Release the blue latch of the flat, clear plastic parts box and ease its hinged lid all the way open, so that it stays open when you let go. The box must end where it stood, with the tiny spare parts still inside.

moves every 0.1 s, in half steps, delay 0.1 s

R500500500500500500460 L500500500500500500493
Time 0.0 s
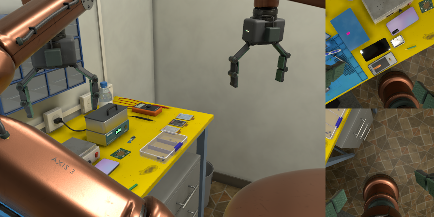C524 R567569454500600500596500529138e644525420 L437573417500600500596500529138e433537333

R494502505500504502460 L507502507502504500500
R483508514500510502460 L516508520504510500500
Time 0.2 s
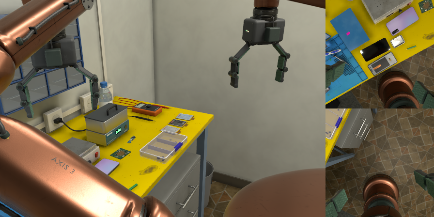C524 R567569454500600500596500529134e644525420 L437573418500600500596500529137e433537333

R467520531500516504460 L532518543508516499500
R449532549500522504460 L549530567510522499500
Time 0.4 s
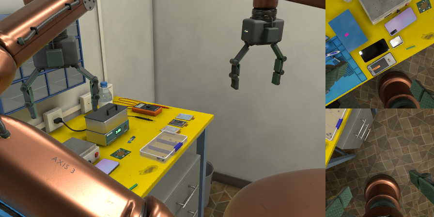C524 R566570455499600500597501526118e644526420 L439574419500600501596500526131e433537334

R432544565501524506460 L563540588510524499500
R423552574501526506460e427520533 L573548601512526499500e524486562
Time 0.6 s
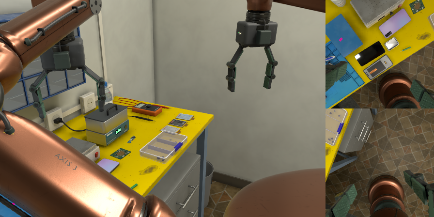C524 R562572459498600500598502520099e641526422 L442576424500600504598499520131e433537336

R419558578503526506460e421524534 L577552607512526499500
R417560579503526506460e417528534 L579556609514526497500
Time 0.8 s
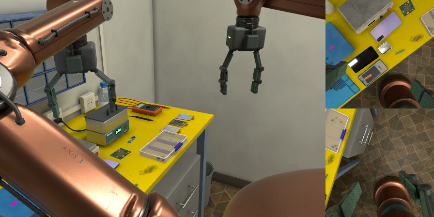C524 R556577465497600500599503513081e635528425 L448580433501600506599498513131e435536341

R417564579503526506460e417536534 L579558609514526497500
R417568579503528508460 L579562609514526497500
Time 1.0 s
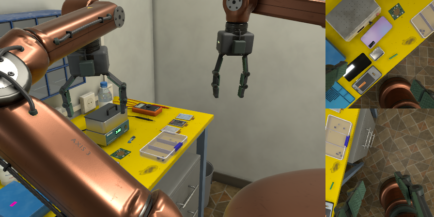C524 R549581471496600500600504506063e628530428 L454585441502600509600498506131e438535347

R419574576503528508500 L579566609514526499500
R421576574503528508500 L577570607514526499500
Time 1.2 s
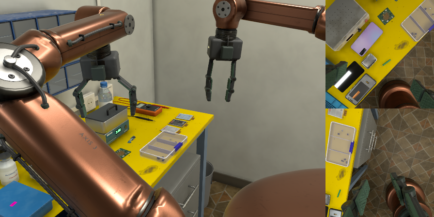C524 R543587478494600501600506499045e621533431 L460590450503599512600497499131e440535353

R423580572503526508500 L575574605514526499500e530518577
R427584570503526508500 L573578601514528497500e530524579
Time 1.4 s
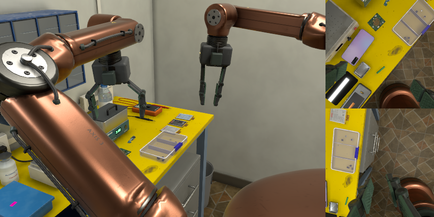C524 R536593483493600501599508491028e615538434 L466595458504599514600497492131e443536360

R430590565503526508500 L570582599514526497500e530528575
R434596563503528506500 L568588598516526498500e528536576
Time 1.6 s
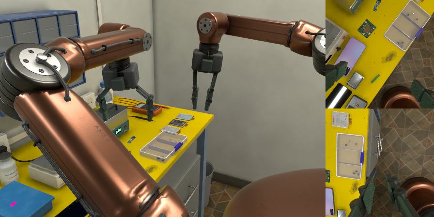C524 R531599489491600502598509484028e608543436 L472602466506598517599496484131e445538366

R440602558503528506500 L566596592516526498500e526542574
R443606552505526506500 L561602586516526498500e521550570
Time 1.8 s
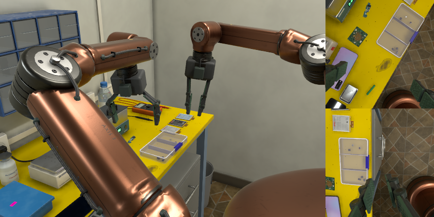C524 R525607494490599503597511477028e602548438 L477609474508598520597497477131e448540373

R450612545505526508500 L556610579514526499500e518554562
R456616539505526508500 L549616571514526497500e516558561
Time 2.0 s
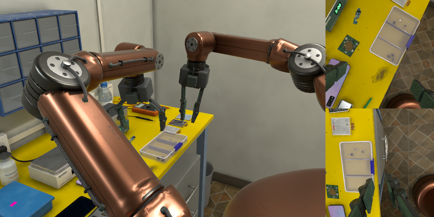C524 R521615498489599504595512470028e597554440 L482617481510597522595497470131e450544379

R467612531503528508500 L540614560514526499500
R474602523503528506500 L531606545514526497500
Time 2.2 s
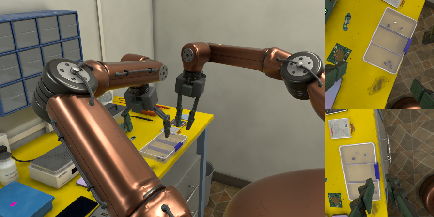C524 R517625501487599506592514464028e594560441 L486626486512596525593498463131e452548384

R483582514503524506500 L521586530514524499500
R491558507503518506500 L512564517512520499500
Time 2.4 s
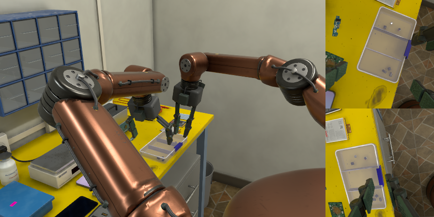C524 R515633503487599507589515457028e592565442 L489635490515595527590498457131e452553388

R496536502500512504500 L507540509
hold
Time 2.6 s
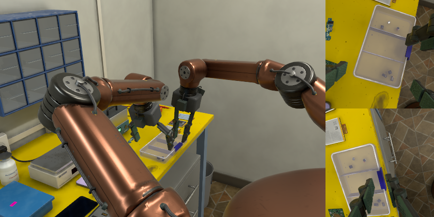C524 R515638503486599508586517452028e592567443 L490640491516594529587500452131e451557389

R500506500
hold
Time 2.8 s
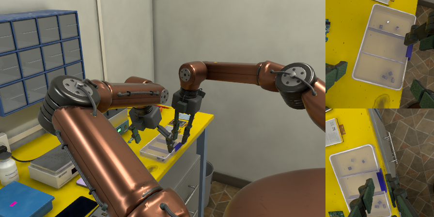C524 R515639504485599508585517451028e593568444 L490641492517594529587500450131e451558390

hold
R500500500 L500500500
R500504500 L500504500
R502508502 L500508502
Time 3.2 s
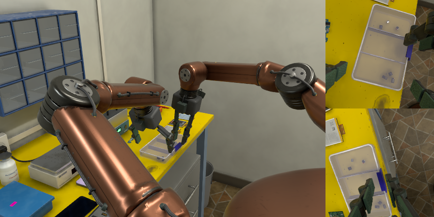C524 R514639504485599508585517451028e592568444 L490642492517594530587500450131e451558390

R502512502 L502512502
R502514504 L502512504
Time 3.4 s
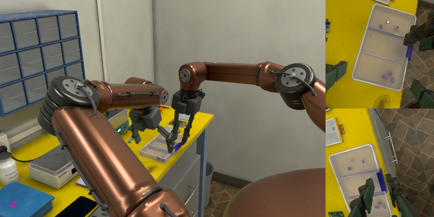C524 R514640504485599508585517451028e592568444 L490642492517594530587500450131e451559390

R502514502 L502512502
R502512500 L500512500
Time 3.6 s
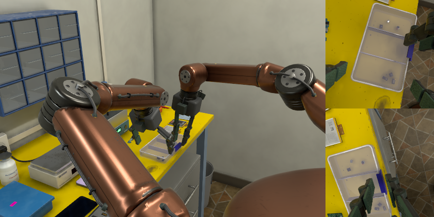C524 R515641504485599508585517451028e593569444 L490643492517594530587500450131e451559390

R500512500 L500514500
R500512500 L500514498e500502502
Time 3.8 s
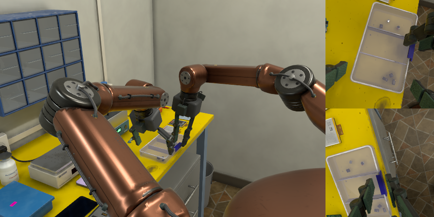C524 R515642504485599508585517451028e593570444 L490644492517594530587500450131e451560390

R500512500 L500514500e502500502
R500514498 L500512500
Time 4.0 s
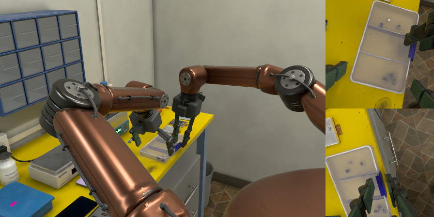C524 R515643504485599508585517451028e593570444 L490645492517594529587500450131e451560391

R502512498 L500512500
R502512498 L500512498
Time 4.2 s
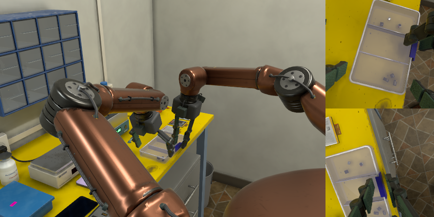C524 R515644504485599508585517451028e593571444 L490647493517594530587500450131e451560391

R500500500 L500500500
hold
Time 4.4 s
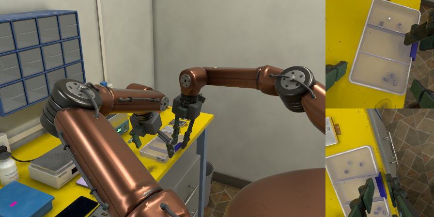C524 R515644504485598509585518451028e593571444 L490647492517594530587500450131e451561391

hold
hold
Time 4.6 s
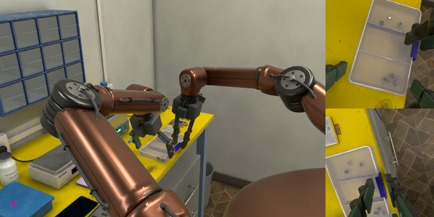C524 R515644504485598509585517451028e593571444 L490647493517594530587500450131e451561391

hold
hold
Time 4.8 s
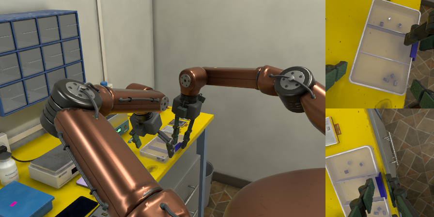C524 R515644504485599508585517451028e593571444 L490647493517594530587500450131e451561391

R502500498 L500498498500500500484
L500496498
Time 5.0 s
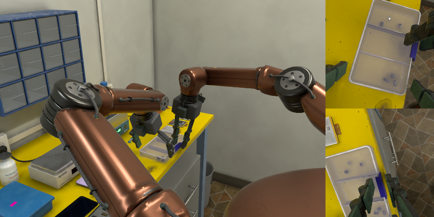C524 R515644504485599508585517451028e593571444 L490647493517594530587500450131e451561391

R506498495 L500494498
R508498495
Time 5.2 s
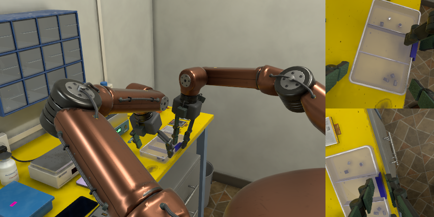C524 R515644504485599509585517451028e593571444 L490647492517594530587500450123e451560391

R509498493
R509498493
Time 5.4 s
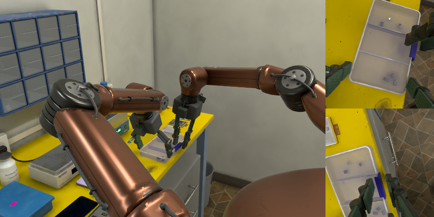C524 R515644504485599508585517451028e593570445 L490647492517594529587500450118e451560391

R511498493
R511496491 L500498500500500500497
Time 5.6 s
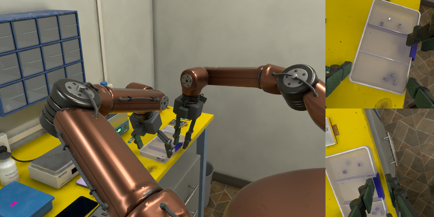C524 R516644503485598509585517451028e595569445 L490646492517594529587500450118e451560391

R513496493
R515496490
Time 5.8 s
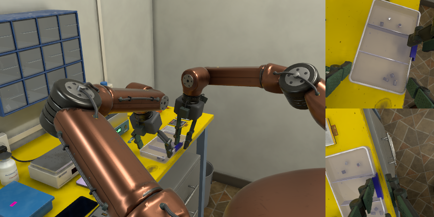C524 R517644503485598509585517451028e596569445 L490646492517594529587500450118e451560391

R515498490
R515498490 L498498500
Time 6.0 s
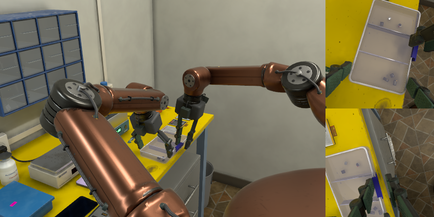C524 R518644502485598509585518451028e597568445 L491646492518594529586500449118e451560391

R515498490
R515494492
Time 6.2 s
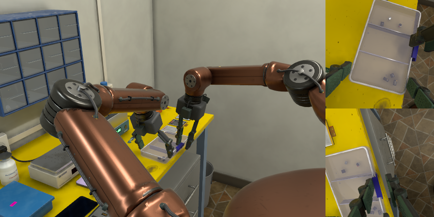C524 R518643502484598509585518451029e599567445 L491646492518594529586499448118e451561391

R513492493
R506492497500500500500
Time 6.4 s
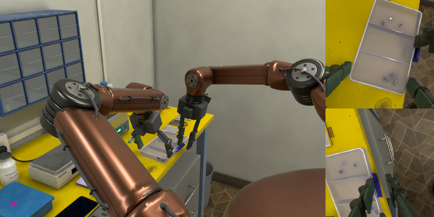C524 R520643501485598509585517451028e600566445 L490646492517594529587500450118e451560391

hold
hold
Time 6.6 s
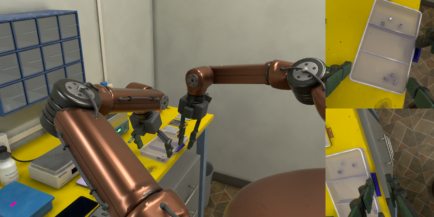C524 R520643501485598509585517451028e601565445 L490646492517594529587500450118e451560391

hold
hold
hold
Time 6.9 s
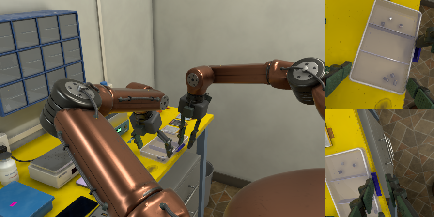C524 R520642501485598509585517451028e601565445 L490646492517594529587500450118e451560391

hold
R502498498
L502496498
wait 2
R500498498 L500498498
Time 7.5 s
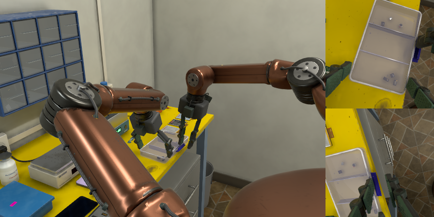C524 R520642501485598509585517451028e601565445 L490646492517594529587500450118e451560391

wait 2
R492488505507500513522
R487478507515500525500 L500498500
